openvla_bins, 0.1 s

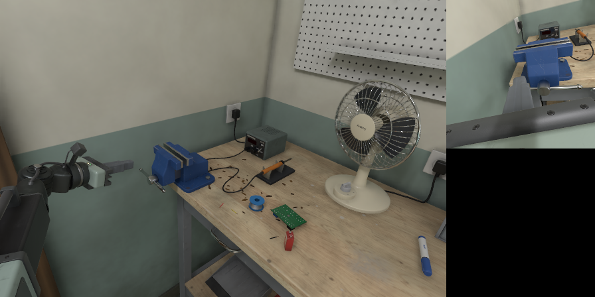R -292 50 829, 53 -11 84, 82 31 -48, 0. Camera 550, 6 -89 -46

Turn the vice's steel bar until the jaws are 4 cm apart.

128 129 128 128 128 128 0
